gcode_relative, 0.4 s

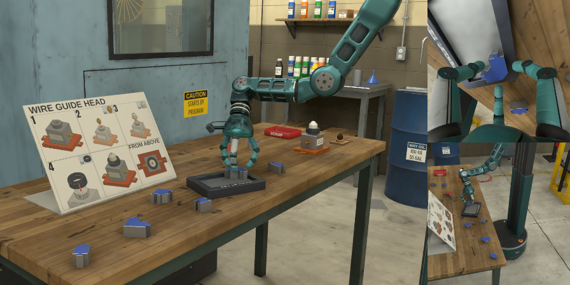R 494 76 57, -1 2 -100, 18 -98 -2, 58, tips 0 -38 152, 32 18 152, -32 19 152. Base. Camera -19 1382 460, 40 -89 -23, -91 -42 2

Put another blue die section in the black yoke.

G91 G1 X-31.1 Y-36.9 Z24.1 A0.0 B-0.2 C-11.1 S63.1
